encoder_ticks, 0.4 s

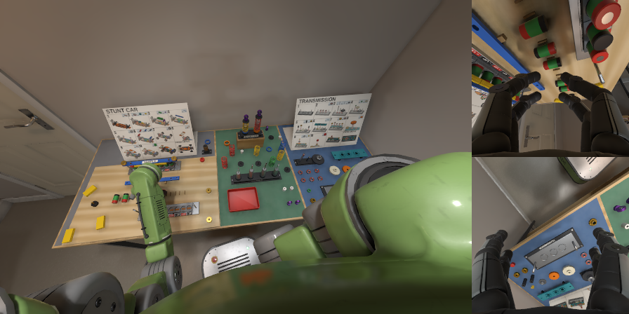R joints 85 -28 83 61 113 156 -19, 111 -566 178, 0 0 -100, 68 73 0, 126, tips 18 -74 147, 18 74 147, -18 74 147, -18 -74 147. L joints 0 -8 15 108 112 120 99, 476 309 103, 28 45 -85, -84 54 1, 29, tips 18 23 146, 18 -23 146, -18 -22 146, -18 22 146. Torso joints 778. Base. Camera 98 -22 791, 52 -16 -84, -29 -96 0
3018,1725,2996,2741,3334,3824,1829,126,18,-74,147,18,74,147,-18,74,147,-18,-74,147,2048,1961,2221,3282,3325,3411,3170,29,18,23,146,18,-23,146,-18,-22,146,-18,22,146,778,0,0,2048

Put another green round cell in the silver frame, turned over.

3018,1724,2997,2742,3334,3824,1830,126,18,-74,147,18,74,147,-18,74,147,-18,-74,147,2247,2108,2248,3120,3589,3434,2716,30,18,23,146,18,-23,146,-18,-22,147,-18,21,146,778,0,0,2048
